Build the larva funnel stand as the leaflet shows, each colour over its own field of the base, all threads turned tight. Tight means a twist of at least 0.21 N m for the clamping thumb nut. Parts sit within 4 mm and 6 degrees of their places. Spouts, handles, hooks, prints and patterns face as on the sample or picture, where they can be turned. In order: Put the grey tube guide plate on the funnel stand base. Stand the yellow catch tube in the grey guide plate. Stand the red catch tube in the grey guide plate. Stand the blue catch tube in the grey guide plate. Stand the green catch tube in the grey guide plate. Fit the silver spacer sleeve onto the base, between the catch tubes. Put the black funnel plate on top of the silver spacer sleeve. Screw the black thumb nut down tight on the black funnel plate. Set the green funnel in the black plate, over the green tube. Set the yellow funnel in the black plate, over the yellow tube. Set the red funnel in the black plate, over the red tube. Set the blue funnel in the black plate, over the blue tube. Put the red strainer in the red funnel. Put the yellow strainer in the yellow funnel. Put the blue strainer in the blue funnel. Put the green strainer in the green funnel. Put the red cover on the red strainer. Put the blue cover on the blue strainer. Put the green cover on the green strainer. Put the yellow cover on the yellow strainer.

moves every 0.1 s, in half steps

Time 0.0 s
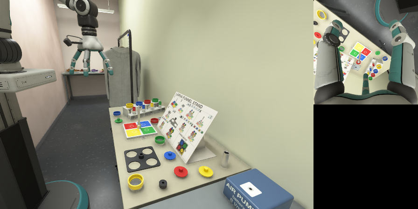C519 R427519422500600500494500600158t500410647i585472647m553573647r447573647l415472647e336412432

R496498498
B502499500
B507497500
B513495500
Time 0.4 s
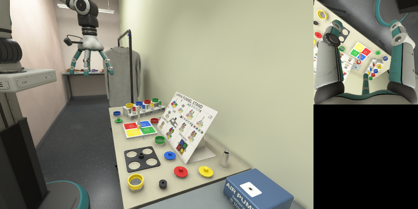C519 R429519421500600500494500600158t500410647i585472647m553573647r447573647l415472647e337412432

B520493500
B526490500
B532487500
B537486501
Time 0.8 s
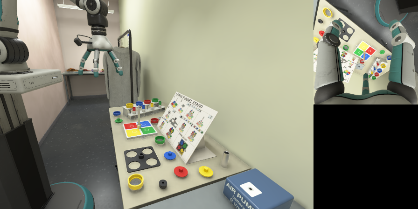C519 R441519417500600500494500600158t500410647i585472647m553573647r447573647l415472647e348412428

R502500496 B541484501
B544483500
B547482500
B550481500
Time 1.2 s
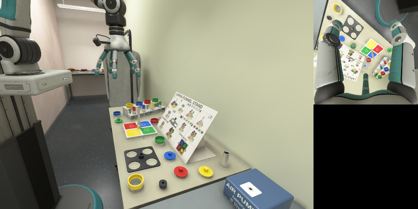C519 R462519411500600500494500600158t500410647i585472647m553573647r447573647l415472647e368412422

B551480500
B552480500
B551480501
B550480501
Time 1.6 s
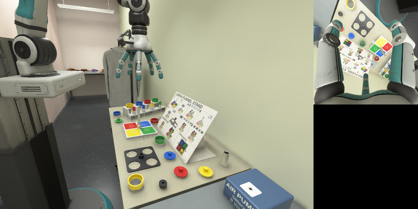C519 R486519404500600500494500600158t500410647i585472647m553573647r447573647l415472647e392412415

B548481500
B545483500
B541485500
B536486500
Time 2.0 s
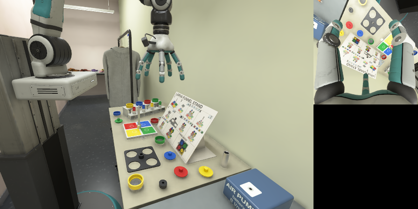C519 R506519397500600500494500600158t500410647i585472647m553573647r447573647l415472647e412412409

B531488500
B526490501
B521492501
B514494500
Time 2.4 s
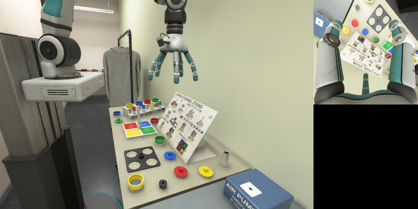C519 R517519394500600500493500600158t500410647i585472647m553573647r447573647l415472647e424412405

B507497500
hold
hold
hold
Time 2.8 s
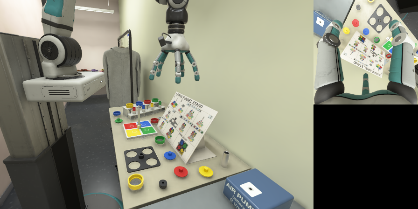C519 R517519394500600500493500600158t500410647i585472647m553573647r447573647l415472647e426412404

hold
hold
hold
hold
hold
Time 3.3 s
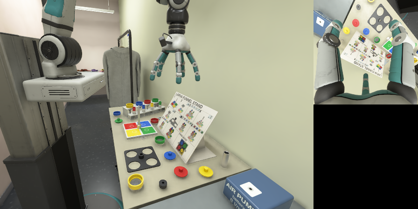C519 R518519394500600500493500600158t500410647i585472647m553573647r447573647l415472647e426412404

R496496498t500503500i497501500m498497500r502497500l503501500
R497492501t500507500i493502500m496494500r504494500l507502500
R497490507t500509500i491503500m495492500r505493500l509503500
R496490518t500510500i491503500m494492500r506492500l509503500
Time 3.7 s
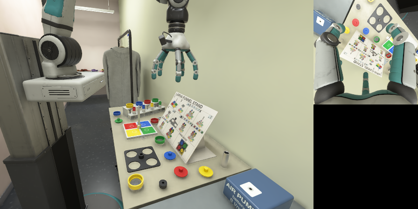C519 R517518395500600500493500600146t500419647i577475647m548565647r452566647l423475647e426412404

R493498532t500509500i491503500m494492500r506492500l509503500
R493512548t500507500i490503500m494492500r506492500l510503500
R490526562t500505500i490503500m494492500r506491500l510503500
R489534573t500505500i490503500m494491500r506491500l510503500
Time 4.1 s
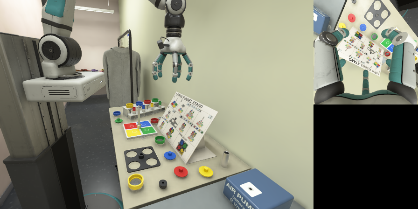C519 R516522407500600500493500600123t500428647i565479647m540555647r460555647l435479647e425412406

R489536577t500506500i490504500m493491500r506491500l510504500
R490534580t500507500i490504500m493491500r507491500l510504500
R489530582t500508500i489504500m493491500r507491500l511504500
R490526584t500509500i489503500m494491500r507491500l511503500
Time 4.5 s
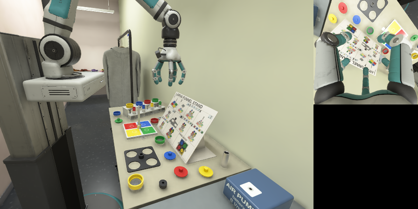C519 R514529426500600499494501600098t500437647i552483647m532544647r468544647l448483647e428413410

R490526584t500509500i489503500m494491500r507491500l511503500
R490524584t500508500i489503500m493491500r507491500l511503500
R489522583t500509500i489504500m493491500r507491500l511504500
R490522584t500510500i489504500m493490500r507490500l511504500
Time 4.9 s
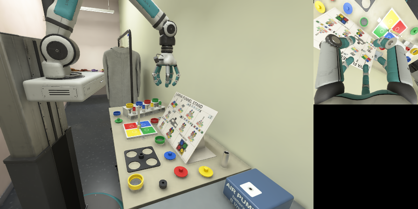C519 R512535445500600499493501600073t500449647i539487647m524533647r476533647l461487647e432415416

R490522584t500510500i489504500m493490500r507490500l511504500
R493522583t500510499i489504499m493490499r507490499l511504499
R493522583t500511499i494502499m496495499r504495499l506502499
R495522584t500511500i494502500m497496500r503496500l506502500
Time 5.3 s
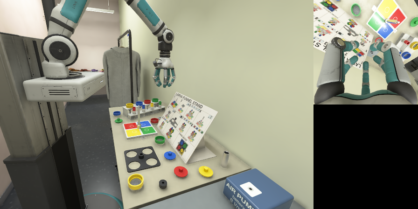C519 R511541464500600499493501600048t500462646i529491646m517524646r483524646l471491646e437418424

R499520584t500511500
R502520583t500503500i498500500m499498500r501498500l502500500
R506522583t500503498i492502497m495493497r505493497l508502497
R511524583t500501500i499500500m499499500r500499500l501500500
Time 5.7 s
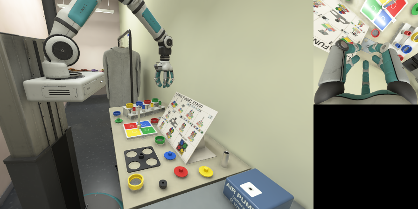C519 R513546483500600499494501600036t500469646i523492646m514519646r486519646l477492646e443424434

R517524579t500504500
R524528574t500503501
R527540564t500501500i499500499m500499499r501499499l501500499
R528552553t500502500i501500500m501501500r500501500l499500500
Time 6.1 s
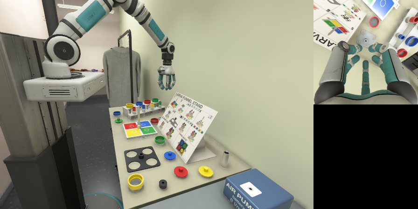C519 R518554500499600499493501600036t500472646i524492646m515520646r485520646l476492646e451434445

R523564540t500501500
R517574528
R513582520
R508586515
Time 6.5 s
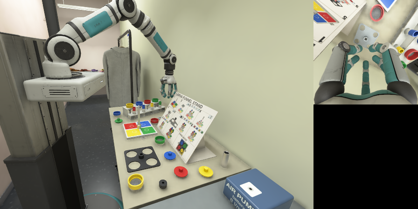C519 R523571506499600499493500600037t500473646i525492647m516521646r485521646l475492647e459446453

R506586510
R504586506
R501586503
R499584502
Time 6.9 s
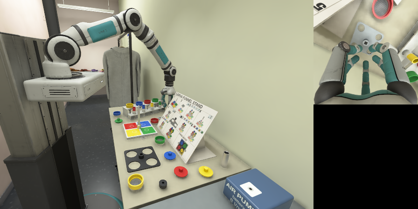C519 R524591508499600500493500600037t500473646i525492647m516521647r485521647l475492647e464459458

R500574500
R500564500
R500548500
R498532499
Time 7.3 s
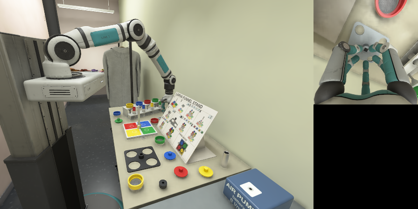C519 R524605508500600500493500600037t500473646i525492647m516521647r485521647l475492647e468470461

R497516496
R497508496
R499502497
R498500499
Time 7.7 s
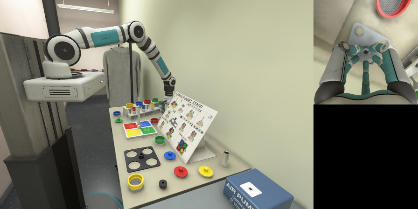C519 R524607508500600500493500600037t500473646i525492647m516521647r485521647l475492647e468472461

hold
hold
R499498497
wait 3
R497496496
R495494496
hold
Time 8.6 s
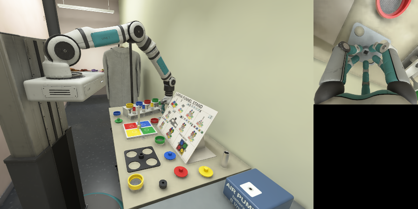C519 R524607508500600500493500600037t500473646i525492647m516521647r485521647l475492647e468472461

hold
hold
R498500499
R496502498
R497508496
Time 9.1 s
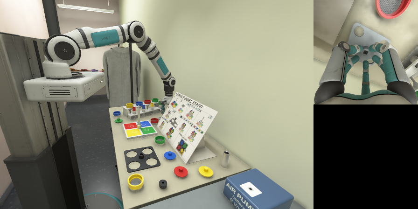C519 R524607508500600500493500600037t500473646i525492647m516521647r485521647l475492647e468472461

R497514496t500501500i499500500m499499500r501499500l501500500
R496516498t500504500i496501500m497497500r502497500l504501500
R496516498t500503499i494502498m496495498r503495498l506502498
R499510497t500500501i499500500m499499500r500499500l501500500
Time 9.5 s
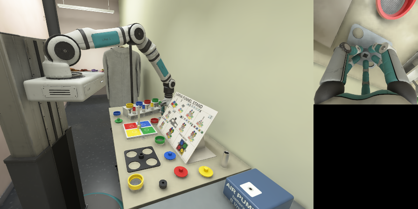C519 R523611508500600500493500600031t500476646i522493646m514519646r486519646l478493646e469475462

R499504497t500500501i499500500m500499500r500499500l501500500
Rt500506498i493503497m496494497r505494497l507503497
Rt500502500i500500501m500500501r500500501l500500501
Rt500503499i497501499m498498499r502498499l503501499
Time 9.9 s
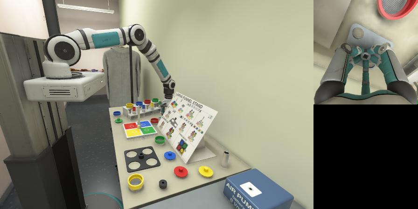C519 R523612508500600500493500600025t500479646i519494645m512516645r488516645l481494645e469475462

Rt500506497i492503496m495493496r505493496l509503496
Rt500512493i484505490m490486490r510486490l516506490
Rt500512494i483506490m490486490r510486490l517506490
Rt500510495
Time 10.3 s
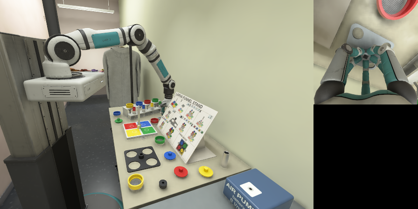C519 R523612508500600500493500600020t500482644i517494644m511515644r489515644l482494645e469475462

hold
hold
R498494499
R498488499
R497474496500502500500
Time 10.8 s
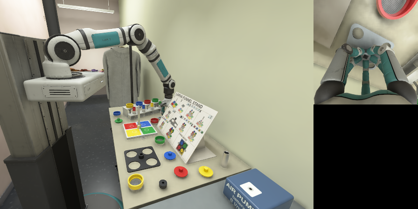C519 R523611508500600500493500600020t500482645i517494644m511515644r489515644l482494645e469475462

R497456496
R499434497
R497418496500502500500
R497406496500504500500
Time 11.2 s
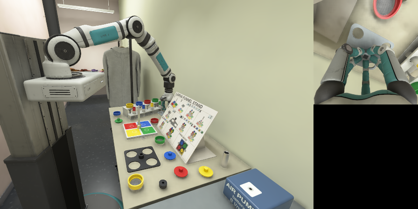C519 R523598508500600500495500600020t500482645i517494644m511515644r489515644l482494645e466465460

R495400496500504500500
R494396495500504500500
R492394494500504500500
R490396493500506500500
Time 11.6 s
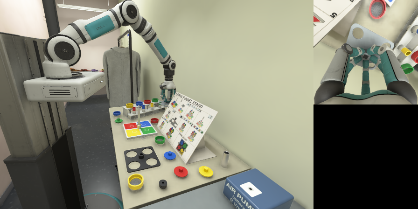C519 R522576507500600500498500600020t500482645i517494644m511515644r489515644l482494645e460450455

R489396490
R485398486499504502500
R480402481499506502500
R467420471500506500500
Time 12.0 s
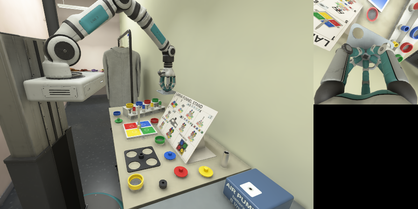C519 R519554505500600500502500600020t500482645i517494644m511515644r489515644l482494645e453437448

R454440458500504500500
R439470446500504500500
R431498440499506502500
R427516436499506502500
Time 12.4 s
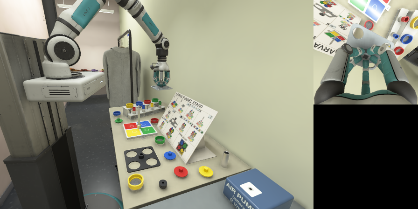C519 R507547494500600500506500600020t500482645i517494644m511515644r489515644l482494645e443426440

R423520434500504500500
R421520433500504500500
R421520433499504502500
R423524434499504502500
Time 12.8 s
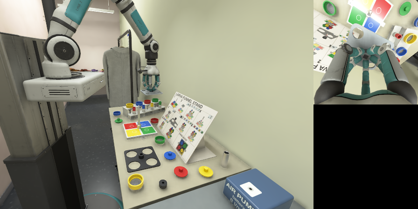C519 R490552480500600500510500600020t500482645i517494644m511515644r489515644l482494645e434418432

R427526436500504500500
R435532442500504500500
R446538451500504500500
R463538466
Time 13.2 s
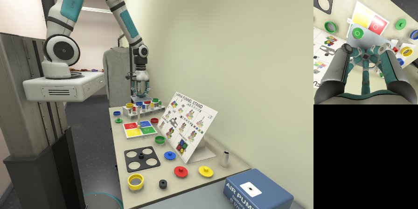C519 R476560467500600501513499599020t500482645i517494644m511515644r489515644l482494645e429415428

R478532481
R489522490
R495512496i485505491m490488492l516506490
R497504496
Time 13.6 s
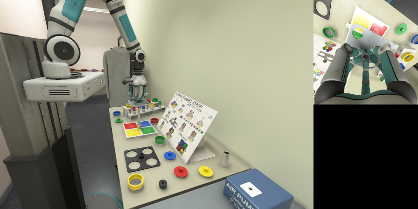C519 R473565465500600501513499599020t500482645i517494644m511515644r489515644l482494645e431417429

R497500496
hold
hold
R498500499
R498504499
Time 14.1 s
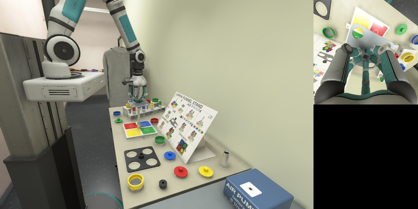C519 R473566465500600500513500599020t500482645i517494644m511515644r489515644l482494645e431417429

R499506497
R499508497
R499510497
R498510499
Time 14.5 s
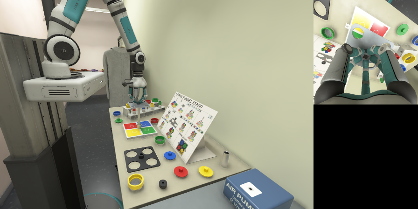C519 R473568465500600500513499599020t500482645i517494644m511515644r489515644l482494645e432418431

R499508497
R497508496
R497510496
R498510499
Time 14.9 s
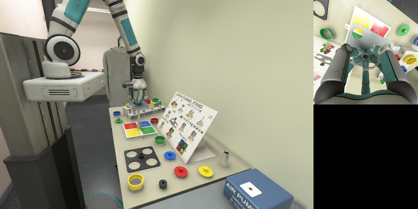C519 R473570465500600500513500599020t500482645i517494644m511515644r489515644l482494645e434419432

R498510499
R499508497
R499508497
R499508497
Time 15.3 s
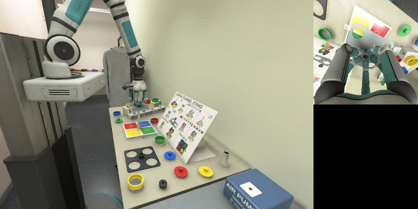C519 R473573465500600500513500599020t500482645i517494644m511515644r489515644l482494645e436420434

R499510497
R499510497
R496506498
R496502498
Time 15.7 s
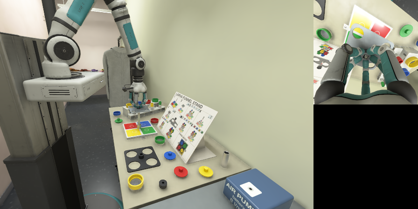C519 R473575465500600500513500599020t500482645i517494644m511515644r489515644l482494645e438421435

hold
R499498497
hold
R499500497
R499504497
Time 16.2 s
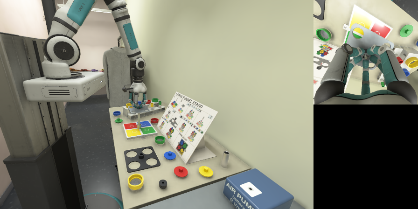C519 R473576465500600500513499599020t500482645i517495644m511515644r489515644l482494645e438421435

R499512497
R497526496
R497542496
R497554496
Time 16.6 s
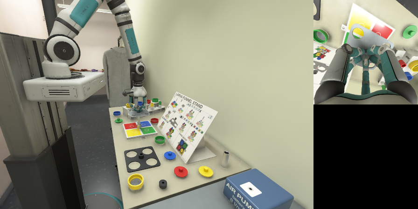C519 R473581465500600501513499599020t500482645i517495644m511515644r489515644l482494645e442425439

R497558496
R497554496
R497544496
R497532496m490487491r508487492l517506490
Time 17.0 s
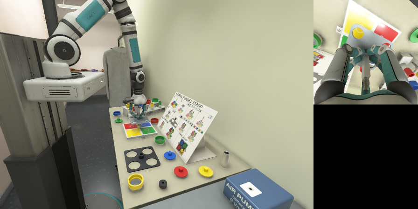C519 R473594465500600500513500599020t500482645i517495644m511515645r489515644l482494645e450433445

R497520496
R497510496
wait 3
Rt500505497i491502495m494492495r505492495l510504494
Rt500501500i499500500m499499500r501499500l501500500
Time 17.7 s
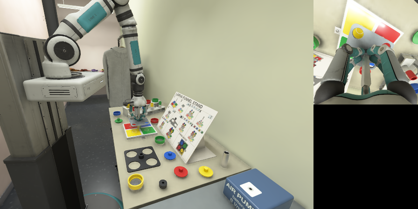C519 R473596465500600501513499599021t500482644i517495644m511515645r489515645l482494645e452435447

Rt500499500i501500500m500501500r500501500l499500500
R497496496
R499494497t500499499i501500499m500500499r500500499l500500499
R499490497m501500499r500500499l500499499
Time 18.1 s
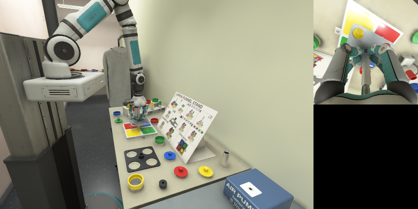C519 R473596465500600500513500599025t500480644i519494645m512517645r488517645l480494645e452435446

R499476497t500499500i501499500m501500499r499500499l499499500
R497460496
R497438496t500498501i502499501m501501501l498500501
R498420499t500497501i503499501m502502501r499502501l497499501
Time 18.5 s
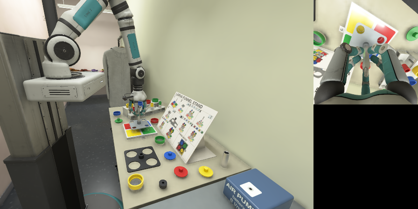C519 R473585465500600501513499599027t500479645i520494645m513518645r487517644l479493645e446429442

R498408499500502500500t500496502i503499502m502503502r498503502l497499501
R499404502i503499501
R499406511499504502500t500498501i502499501m501502501l498499501
R500418522499508502500
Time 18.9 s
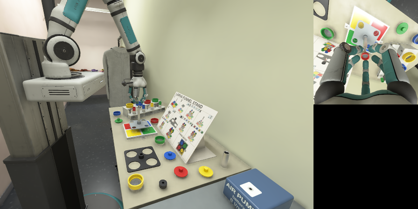C519 R473565466500600500516500599033t500475647i523492646m514520646r485520646l476492646e432418431

R501448547500512500500t500499500
R504482571500514500500
R506512583499514502500
R511530588500516500500
